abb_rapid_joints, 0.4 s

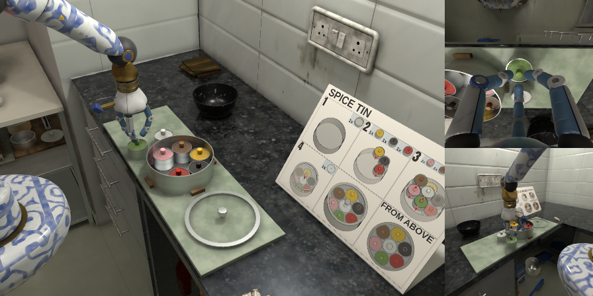R joints -45 28 -30 110 18 47 -55, 464 148 90, 1 0 -100, 51 86 0, 23, tips 0 -19 147, 17 10 147, -17 9 147. Torso joints 540. Base. Camera 179 -788 766, 42 68 -61, 85 -52 0
MoveAbsJ [-44.7,27.6,-30.2,109.8,18.1,47.1,-54.7], vmax, fine, tool0;
g_MoveTo 22.8;
Set_thumb [0.0,-19.4,146.7];
Set_index [16.7,9.6,146.6];
Set_middle [-17.1,9.4,146.6];
Set_torso [540.2];
Set_base [0.0,0.0,0.0];

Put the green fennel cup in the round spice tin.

MoveAbsJ [-43.5,29.6,-28.7,111.0,19.6,43.9,-55.9], vmax, fine, tool0;
g_MoveTo 26.1;
Set_thumb [0.0,-21.0,146.7];
Set_index [18.5,10.8,146.6];
Set_middle [-18.9,10.6,146.6];
Set_base [0.1,0.0,0.0];
